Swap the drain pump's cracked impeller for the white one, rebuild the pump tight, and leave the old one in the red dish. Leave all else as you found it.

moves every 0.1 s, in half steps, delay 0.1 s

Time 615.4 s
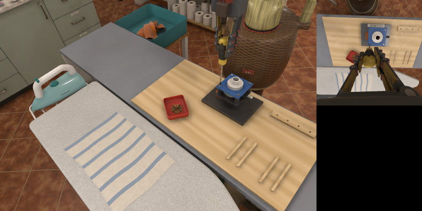C548 R542613405500600500575500434030e597508488

R498496500500374500500
R498496500498374500500
R498498500498374500500
R498496500498374500500
R500496498498374500500
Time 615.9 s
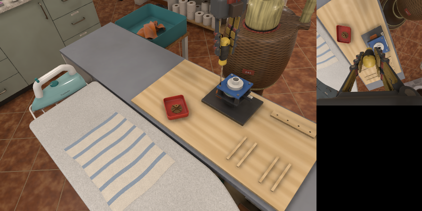C548 R542613404500600500589500546030e596508487

R500496498498374500500
R502498500498382500500
R500502502500424500500
R500506502500468500500
hold
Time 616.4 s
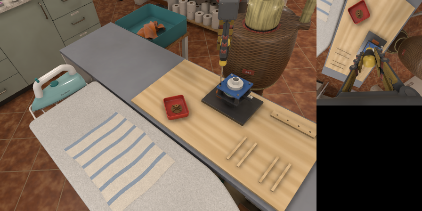C548 R542613403500600500521500598030e596508487

hold
R501502504500548500500
R499502506502598500500
R499502506502626500500
R499502506502628500500
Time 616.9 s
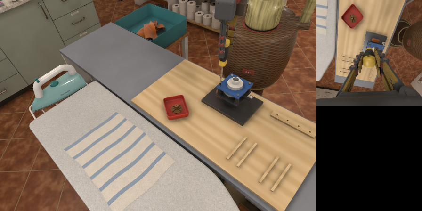C548 R542613404500600500548500588030e596509487

R501502506502628500500
R502502508502628501500
R504502507500628502500
R504502507500628500500
R503502505502628500500
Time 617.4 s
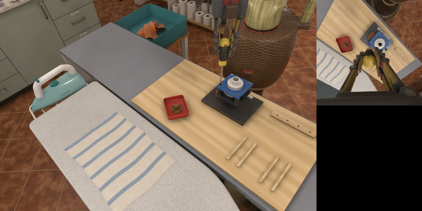C548 R542613404500600500600500498030e596508487

R501502504502628500500
R503502503502628500500
R503502503502628500500
R503502503502630500500
R503502503502630500500
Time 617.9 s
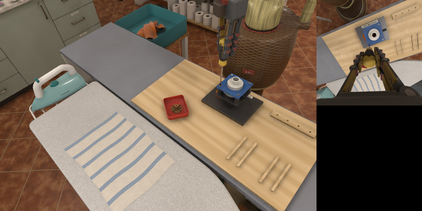C548 R543613404500600500535500406030e596508487

R503502503502628500500
R502502501502628500500
R502502501502628500500
R500502502502628500500
R500502502502628500500
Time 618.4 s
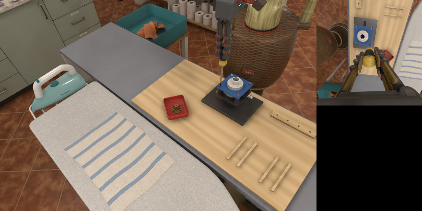C548 R543614403500600500432500426030e596508487

R499502502502628500500
R499502502502628500500
R499500502502622500500
R499496502502580500500
R501492504500528500500
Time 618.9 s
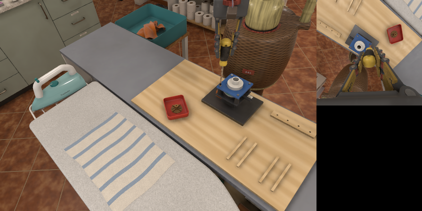C548 R543614403500600500402500522030e596508487

R501490506500460500500
R503492505500408500500
R503496505500380500500
R503498503500374500500
R501496506498374500500
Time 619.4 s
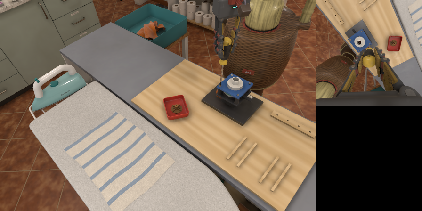C548 R543613403500600500406500466030e597508487

R499496506498374499500
R500496508500374498500
R498496507500374500500
R499496504500374500500
R497496505500374500500
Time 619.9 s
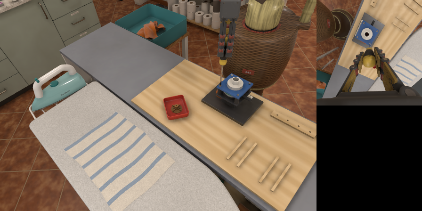C548 R543613404500600500476500403030e597508488

R497498505498374500500
R497496505498374500500
R497496503498374500500
R497496503500374500500
R496498501500374500500
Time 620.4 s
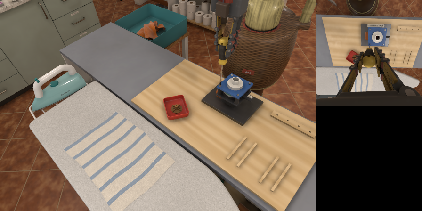C548 R542613405500600500582500442030e597508488

R498498500498374500500
R498496500498374500500
R498496500498374500500
R500496500498374500500
R500498498498374500500
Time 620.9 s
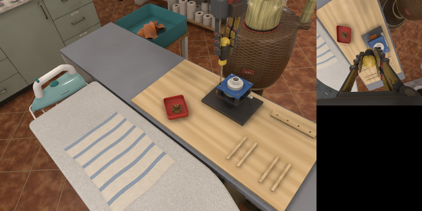C548 R542613404500600500589500546030e596508487

R500498498498374500500
R500498498498382500500
R502500500500424500500
R500504502500468500500
R501504504
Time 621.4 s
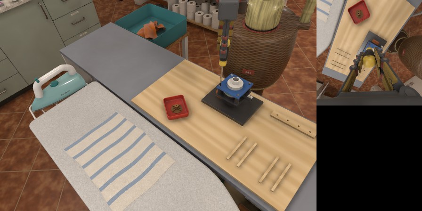C548 R542613403500600500521500598030e596509486

hold
hold
hold
R501502504500548500500
R499502506500598500500
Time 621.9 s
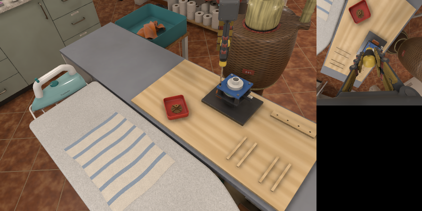C548 R542614403500600500521500598030e596509486

R499502506500626500500
R499502506502628500500
R501502506502628500500
R501502506502628500500
R502502508500628500500
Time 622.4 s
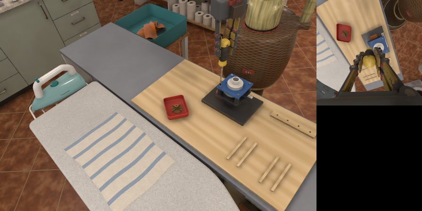C548 R542614404500600500595500530030e596509487

R504502507500628500500
R503502505500628500500
R503502503502628500500
R503502503502628500500
R503502503502628500500
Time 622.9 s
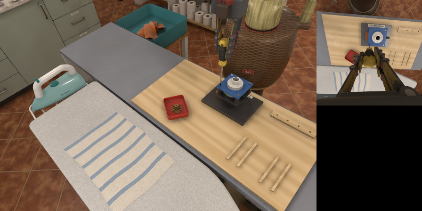C548 R542614404500600500571500429030e596508487

R503502503500628500500
R503502503500628500500
R502502501502628500500
R502502501502628500500
R500502502502628500500
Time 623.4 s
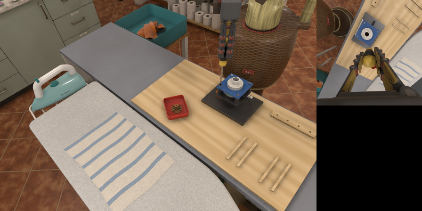C548 R543614404500600500470500405030e597508487

R500502502502628500500
R500502502502628500500
R500502502502628500500
R499502502502628500500
R499500502500622500500
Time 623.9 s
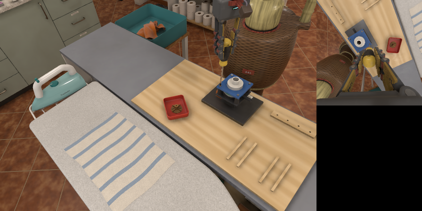C548 R543614403500600500402500482030e596508487

R499496502500580500500
R501492504500528500500
R501492504500460500500
R503492505500408500500
R503494505500380500500
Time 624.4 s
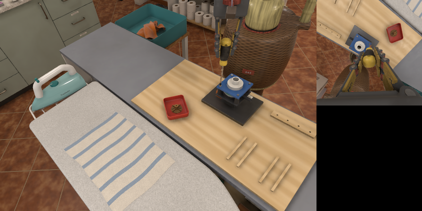C548 R543613403500600500401500517030e596508487

R501496506500374500500
R501496506500374500500
R499498506500374498500
R499496506500374498500
R498496507498374500500
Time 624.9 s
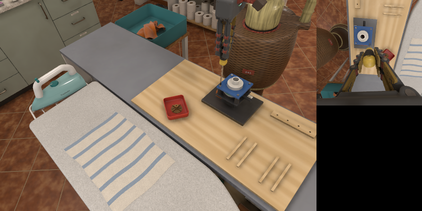C548 R543613404500600500437500422030e597508487

R499496506498374500500
R499496506500374500500
R497498505500374500500
R497498503500374500500
R497498503498376500500
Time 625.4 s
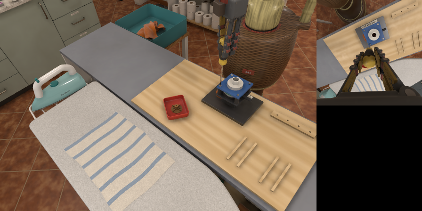C548 R543613405500600500550500413030e597508488

R497496503498374500500
R497496503500374500500
R498496500500374500500
R498496499498374500500
R498496499498374500500
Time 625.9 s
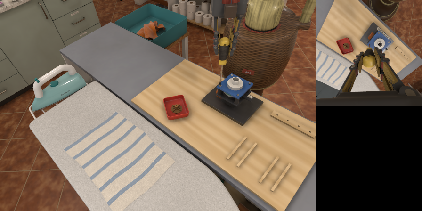C548 R542613404500600500600500504030e596508487

R498496500498374500500
R500496500498374500500
R500498498498374500500
R502498500498382500500
R502502500500422500500
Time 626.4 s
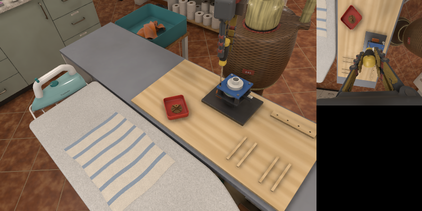C548 R542613404500600500552500585030e596509487

R500506502
R500504502500494500500
hold
R501502504
hold
hold
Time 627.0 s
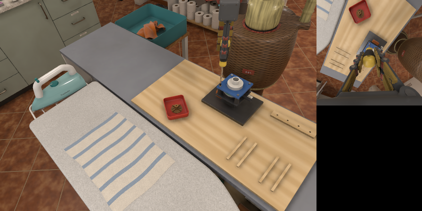C548 R542614403500600500519500598030e596509486

R499502504500548500500
R499502506500596500500
R499502506500624500500
R499502506502626500500
R499502506502626500500
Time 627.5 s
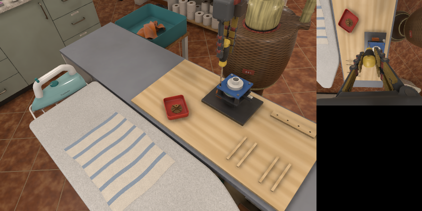C548 R542614404500600499565500576030e596509487

R501502506502626500500
R504502507500626502500
R504502507500626502500
R503502505500626500500
R501502506502626500500
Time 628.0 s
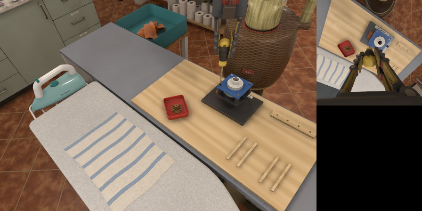C548 R542614404500600499595500469030e596508487

R501502504502626500500
R503502503502626500500
R503502503500626500500
R503502503500626500500
R503502503500628500500
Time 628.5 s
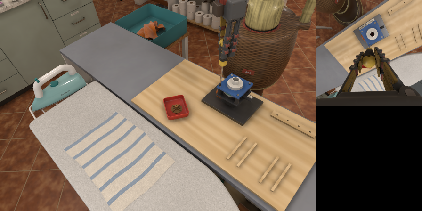C548 R543614404500600499519499402030e596508487

R502502501502624500500
R502502501502612500500
R500502502502598500500
R500502502500592500500
R501502504500586500500
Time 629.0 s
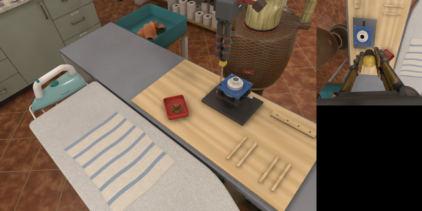C548 R543614403500600500432499426030e597508487

R501502504500568500500
R499502504500548498500
R499502502501536498500
R499502502502534500500
R501502504500534500500
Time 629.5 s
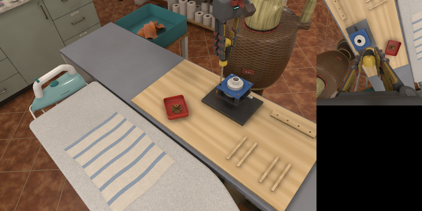C548 R543614403500600500407500462030e596509487

R501502504500534500500
R501502504500524500500
hold
hold
R499500504500496498500
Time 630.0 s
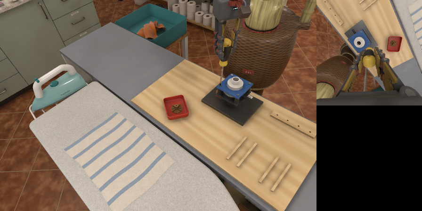C548 R543614403499600500403499476030e596509487

R496494507500484498500
R475474524500478500500
R452454547500480500500
R423446572500480502500
R404460587502476501500
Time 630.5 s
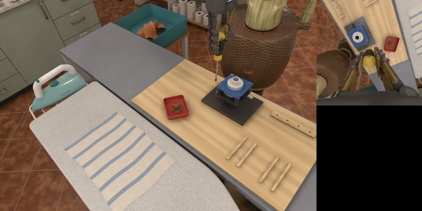C548 R537609408500600499407500463030e596508489

R392482592505472505500
R390506592512472507500
R395532587517472512500
R402554581523472517500
R418582569528474524500
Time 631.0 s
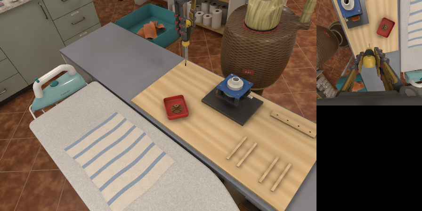C548 R510609430495600507418500442030e590508493

R437604554533478527500
R464614531534484529500
R486610512529490528507
R502590500522494523500
R507568496514496517500
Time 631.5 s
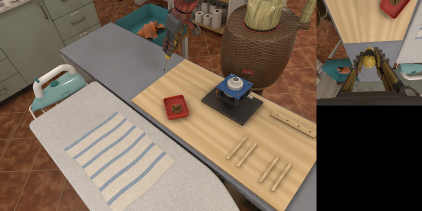C548 R499635440472591530428500431030e582515483

R509550494509498510500
R514544490
R523542478495500497500
R535540467485500487500
R539550466479500480500
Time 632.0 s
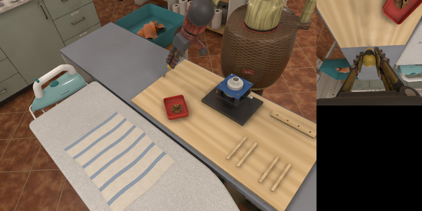C548 R502647436468589533429500430031e579520475

R534554469478500478500
R530558472478500478500
R527558475476500479500
R523560478476500479500
R521560483476500479500
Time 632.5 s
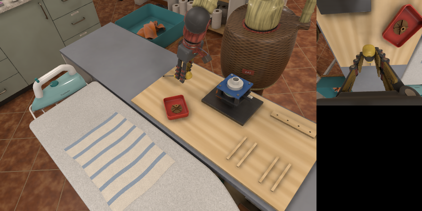C548 R509660429482597518429500430031e576523474

R515556486479500480500
R510550491482500484500
R507542496487500487500
R506532499489500490500
R504516499492500494500
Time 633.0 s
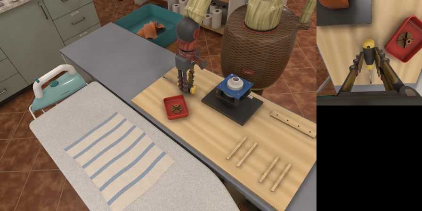C548 R512674425498600502429500430031e568528472

hold
hold
hold
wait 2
R506496499
hold
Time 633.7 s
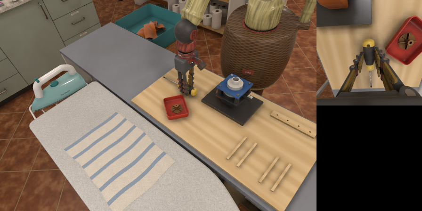C548 R513676425500600500429500430031e566529472

hold
hold
R502496501500500500521
hold
hold
hold
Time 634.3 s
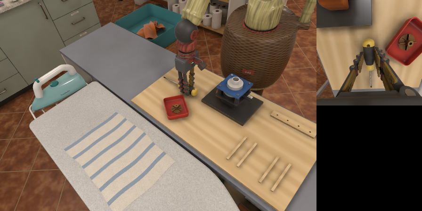C548 R513676425500600500429500430031e566529472

hold
hold
hold
R502498501
R502494501
R502476501
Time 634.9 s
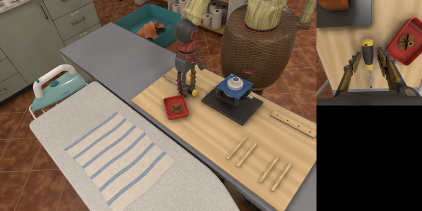C548 R513676425500600500429500430052e566529472

R502448501
R502410501
R503380503
R502364501
R502370501
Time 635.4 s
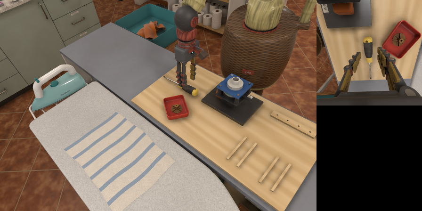C548 R513664425500600500429499430052e573522478

R502396500
R502428500
R502464500
hold
hold
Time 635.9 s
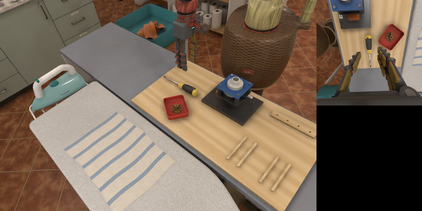C548 R513639425499600500429499430052e581515485

hold
hold
hold
hold
hold
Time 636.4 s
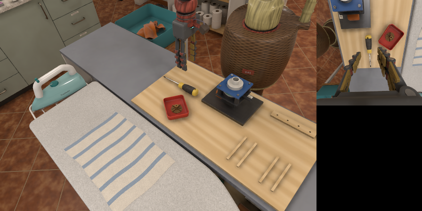C548 R513639425500600500429500430052e581515485

hold
hold
hold
hold
hold
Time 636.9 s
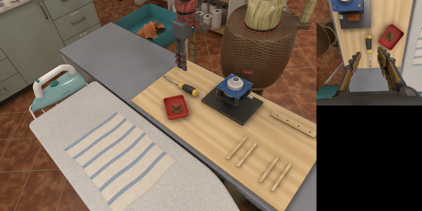C548 R513639425500600500429500430052e581515485

done
